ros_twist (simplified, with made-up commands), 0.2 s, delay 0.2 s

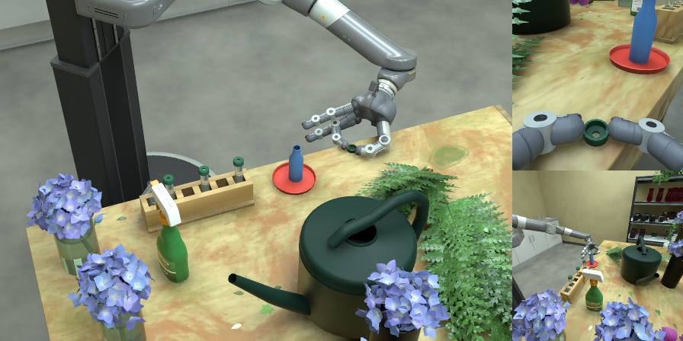R 717 -104 8, -11 -95 -30, -99 12 -4, 20, tips 0 -24 158, 30 119 162, 0 19 160, -30 120 161. Camera 1114 -1486 1378, -30 64 -71, 91 42 0

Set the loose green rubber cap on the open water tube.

twist: {linear: {x: 0.000, y: 0.001, z: 0.012}, angular: {x: 0.00, y: 0.00, z: 0.00}}
gripper: {position: 0.005}
thumb: {thumb_x: 0.000, thumb_y: 0.000, thumb_z: 0.000}
index: {index_x: 0.000, index_y: -0.005, index_z: 0.002}
middle: {middle_x: 0.000, middle_y: 0.000, middle_z: 0.000}
ring: {ring_x: 0.000, ring_y: -0.013, ring_z: 0.008}
